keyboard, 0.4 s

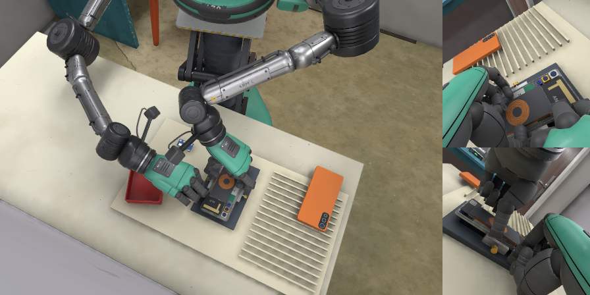R -34 694 223, 46 86 -22, 77 -51 -37, 0, tips 21 44 81, 17 48 125, 6 44 74, -10 40 67, -23 39 60. L 27 688 243, -8 99 -15, -91 -1 42, 26, tips 16 -18 106, 16 -76 108, 6 -44 75, -10 -40 66, -22 -39 60. Base. Camera 720, 2 90 44, 100 -2 0

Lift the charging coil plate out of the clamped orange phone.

L> x7 thumb 1 -4 1 index 1 5 0
